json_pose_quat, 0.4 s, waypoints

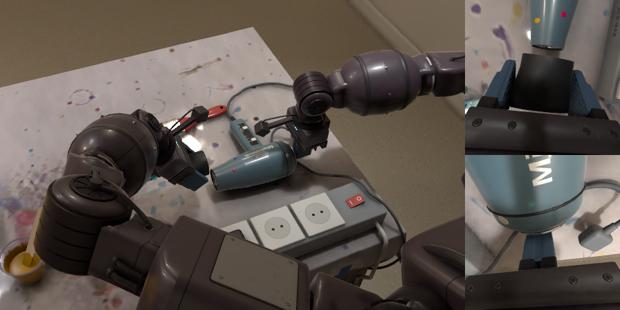R 692 21 49, 1 -1 -100, 100 0 1, 0. L 702 278 92, -1 -56 -83, -100 3 0, 63. Camera 46 494 936, 59 -28 -76, -40 -92 3
{"right": {"position": [0.692, 0.021, 0.049], "rotation": [0.004, 0.706, 0.708, 0.000], "gripper": 0.000}, "left": {"position": [0.702, 0.278, 0.092], "rotation": [0.211, 0.666, -0.685, 0.207], "gripper": 0.063}}

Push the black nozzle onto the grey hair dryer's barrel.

{"right": {"position": [0.692, 0.021, 0.048]}, "left": {"position": [0.698, 0.280, 0.049], "rotation": [0.209, 0.674, -0.677, 0.208], "gripper": 0.053}}
